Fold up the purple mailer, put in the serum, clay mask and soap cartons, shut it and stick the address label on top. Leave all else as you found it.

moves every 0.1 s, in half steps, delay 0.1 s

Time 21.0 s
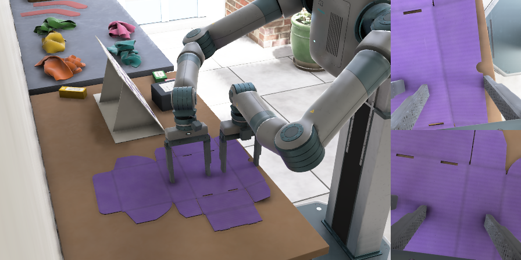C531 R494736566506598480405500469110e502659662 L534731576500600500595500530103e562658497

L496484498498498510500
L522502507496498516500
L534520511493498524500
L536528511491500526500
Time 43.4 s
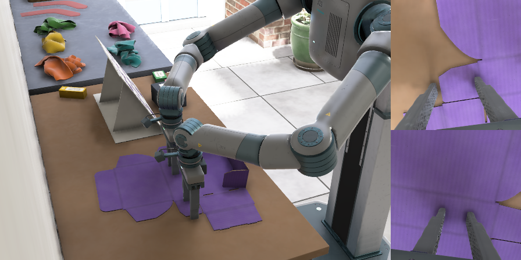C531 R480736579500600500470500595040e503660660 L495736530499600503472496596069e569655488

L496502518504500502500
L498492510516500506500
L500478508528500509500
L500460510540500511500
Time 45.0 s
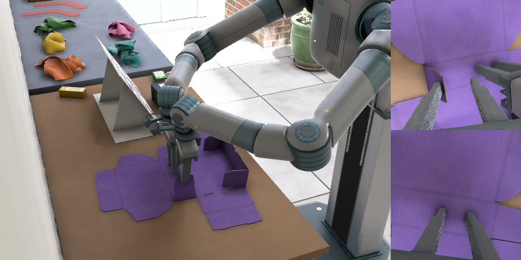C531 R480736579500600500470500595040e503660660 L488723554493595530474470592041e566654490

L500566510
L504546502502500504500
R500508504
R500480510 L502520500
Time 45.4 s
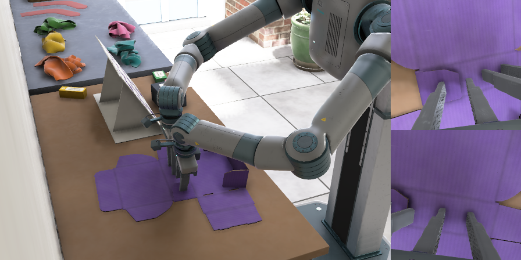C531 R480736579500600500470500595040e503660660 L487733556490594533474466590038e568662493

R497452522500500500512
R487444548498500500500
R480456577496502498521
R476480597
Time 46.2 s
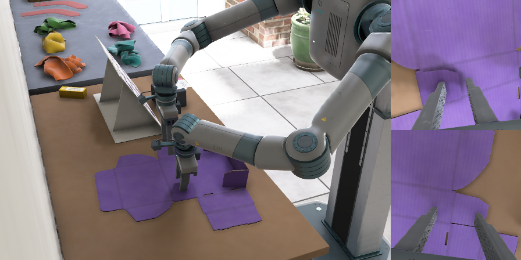C531 R474728601500600497472503596070e500656682 L487733556491594533474466590038e568662493

hold
R498500508
hold
hold
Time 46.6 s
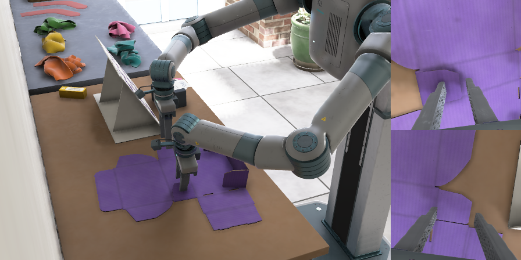C531 R473728608501600496472504596070e500656691 L487733556491594532474466590038e568662493

hold
hold
R500500498
R498502498
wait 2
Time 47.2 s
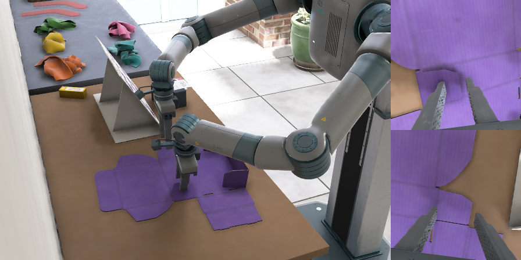C531 R472728608501600496472504596070e500656690 L487733556491594532474466590038e568662493

R500500498
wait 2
R500522502
R500544504
R500554504
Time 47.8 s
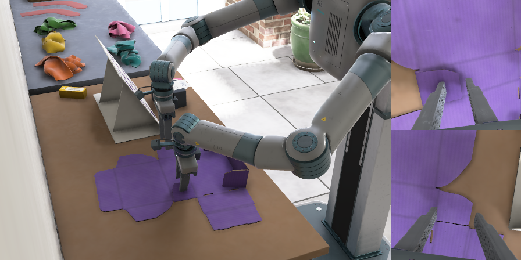C531 R472730608501600496472504596070e501657690 L487733556491594533474466590038e568662493

R500542502
R500524500
R500510498
R504504490
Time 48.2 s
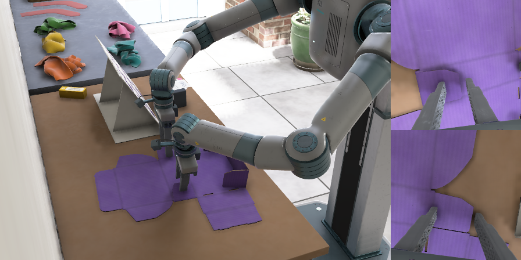C531 R472736608501600496472504596070e502660689 L487733556491594532474466590038e568662493

R506504480
R506504480
R506502486496500500500
R504490490484500496500
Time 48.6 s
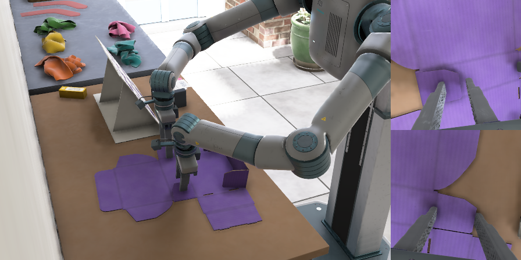C531 R473736606501600497472503596071e502660687 L487733556491594532474466591038e567662493

R504476490472500491500
R504460490460500487500
R506446486458500487500
R507440478466500491500
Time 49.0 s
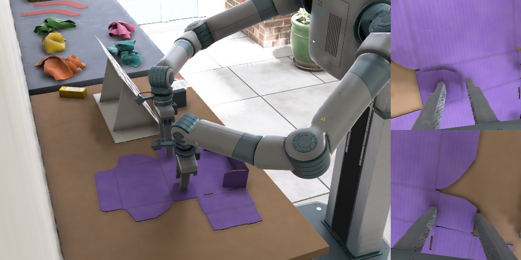C531 R473734606505599485472516595072e503660694 L487733556491594532474467591038e567662493

R509440470478500495500
R513444458490500498500
R517452446498500500500
R522474429e485490446
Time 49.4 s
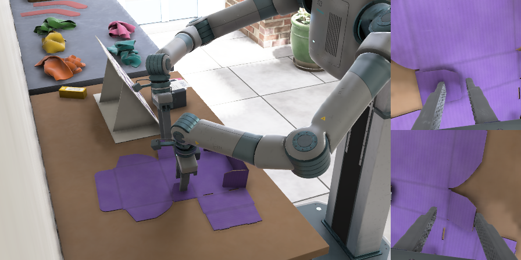C531 R473724604508596472474530592072e503659700 L487733556491594532474467591038e568662493

R526498415496498498500
R530518401490498496500
R531538395484498494483
R528570409
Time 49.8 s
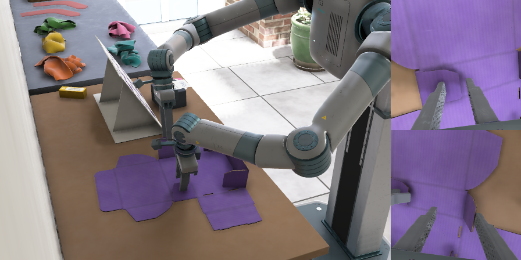C531 R476717594507596474474527593071e500656690 L487733556490594532474467591039e567662494

R519596440488498496483
R507588472
R504566492 L504514496500500498507
R504548502 L506492488498504488500
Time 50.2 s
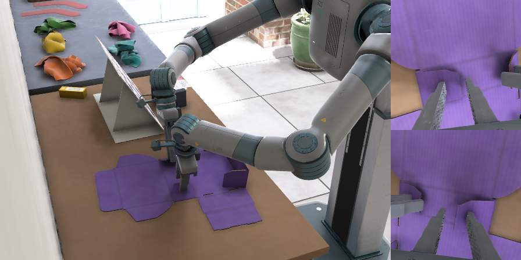C531 R479729581510595469474533591040e503664681 L487733556491594533474466590038e568662493

R502526502 L507468478495506476507
L511458468489508466500
L511456464487508466500
L513472462483508464500
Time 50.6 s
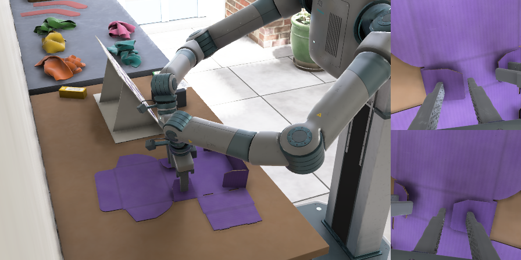C531 R480733581509594468474534590038e504666682 L488729553502595531473471592045e563658496

L513484458481506464494
L509492458481506464500
L503496460483504464489
L493498466485504464500
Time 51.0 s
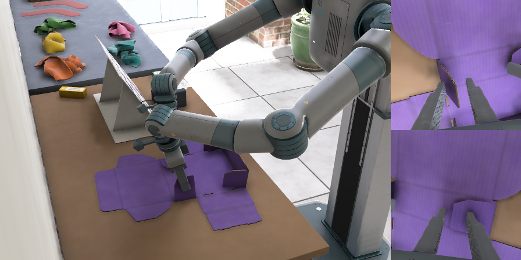C531 R480733581509594468474533590038e504666682 L490726546523595521472486595039e554652502

L489498470487502464500
L490496480491502474500
hold
hold
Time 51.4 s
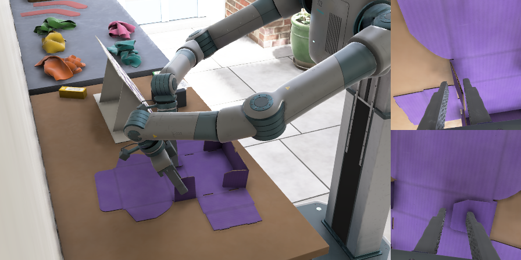C531 R480733581509594468474534590038e504666682 L488725540544589514472499596028e541648520

hold
hold
hold
hold
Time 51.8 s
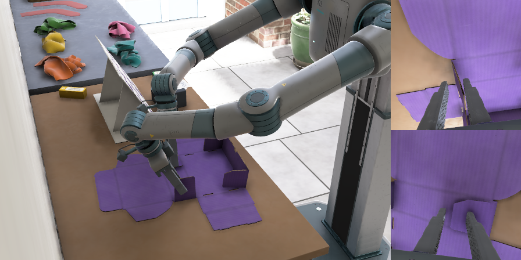C531 R480733581509594468474534590038e504666682 L488725540544589513473500596028e541648520

hold
hold
L500502500
hold
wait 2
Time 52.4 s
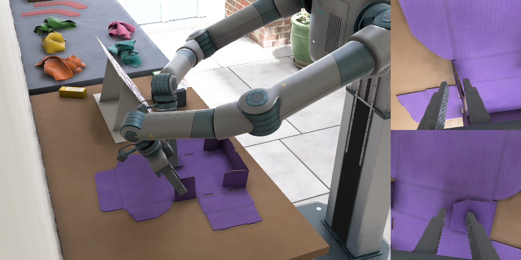C531 R480733581509594468474534590038e504666682 L488726540544589513473500596028e541648520

L502498500500500500472
L504496500
hold
hold
hold
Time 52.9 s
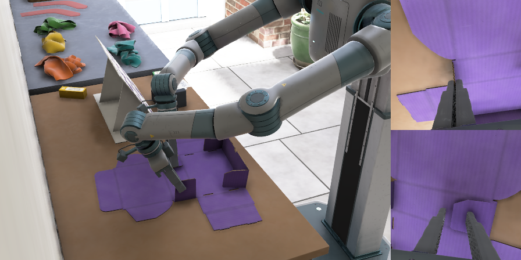C531 R480733581509594468473534590038e504666682 L488726540544589513473500596002e541648520

R506514502500500500514
R530494503510500504500
R562476507524500507539
R600474506538500509500e485474450
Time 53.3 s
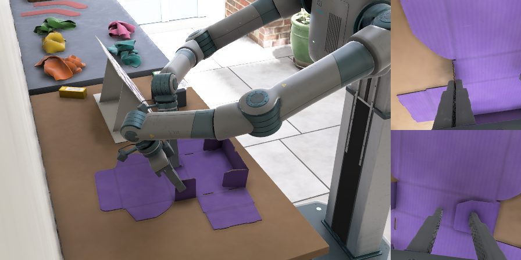C531 R482732581508595470473531591065e504665681 L488726541544589513473499596002e542648519

R620482501542500511500
R626504511540500511500
R621528525534500509500
R583536526
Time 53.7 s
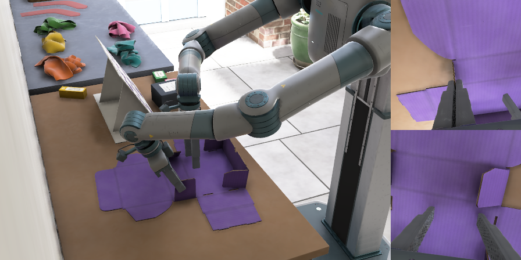C531 R501731582502600493472507596080e503664671 L488726540544589513473500596002e542648519

R542536519510500504500
R512530508
R504526502 L502498502498500502500
L512492504496500510500
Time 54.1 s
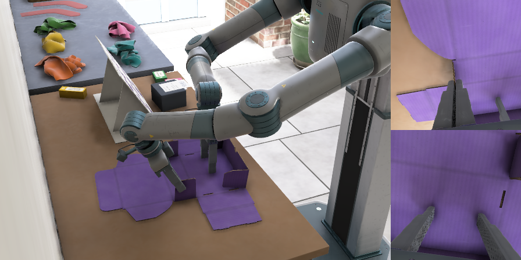C531 R509736585499600500472500596080e505667670 L488726540544589513473500596002e542648519

R502516500 L520484506494500518500e536496431
L530478509495500524500
L542476511495500528500
L550476517493500530500
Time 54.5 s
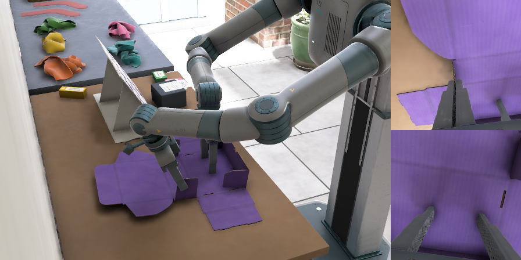C531 R509736585500600500471500596080e505667670 L491724540531595508472501596002e551647504

L556480519493502532500
R498516502500504500500 L559486523493502532500
L559496523493504532500
L559504525493504532500
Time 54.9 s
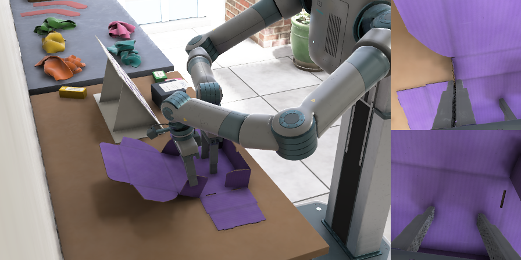C531 R509736585500600500470500595080e505667670 L498721541512599502471501596002e560648492

L559516525493506532500
L557526525493506530500
L555536525493506530500
L547544523493504526500e542534485
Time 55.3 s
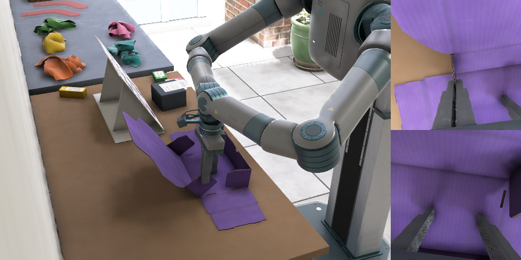C531 R509736585500600500470500595080e505667669 L507722544485599495470501596002e573652483

L532550517496504516500
L514556512
L502558508502506496500
L494562506
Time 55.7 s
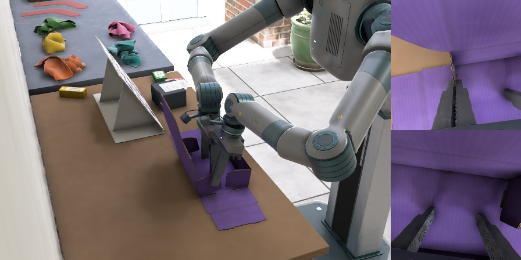C531 R509736585500600500470500595080e505667669 L513726546473596492470500595003e577655482

L490564502
R498504504 L490560498
R498464504 L492550498
R498418504e476458501
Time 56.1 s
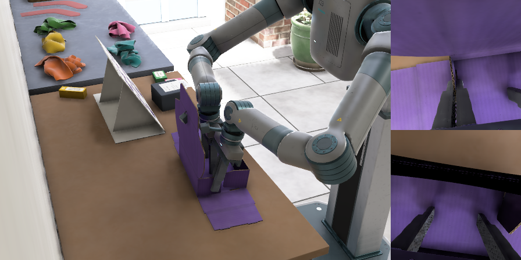C531 R509736585500600500472500596080e505667669 L512733547474596492472500596003e578659483

R498376500
R498370512500500500489
R489392540
R478422575500500500484
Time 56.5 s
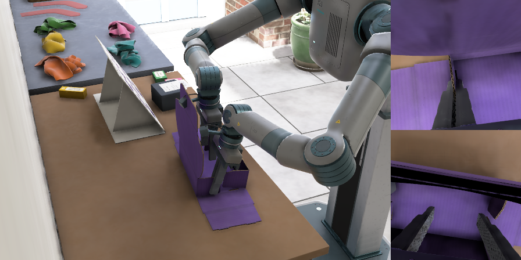C531 R509720585500600500472500596070e501659670 L511734547474596493472500596002e578659483

R467456603
R463482619500500498486
R461496627502500498500
R461500629502500498485e511480628
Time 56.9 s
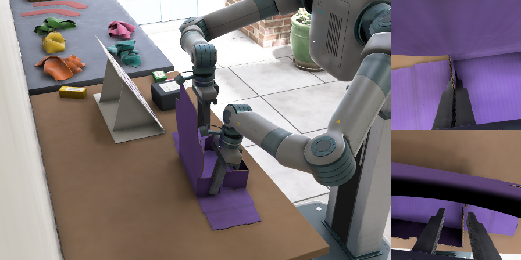C531 R504710600499600499472500596040e499654684 L511734547474596493472500596002e578659483

R461500629e517476628
R461500629502500500485e523472625
R461500627
R463508623500500500490
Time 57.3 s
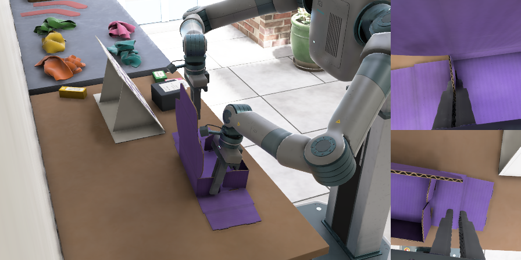C531 R497710622500600500472500596010e501650707 L511734547474596493472500596002e578659483

R465528613
R470556593
R481590558
R491602526
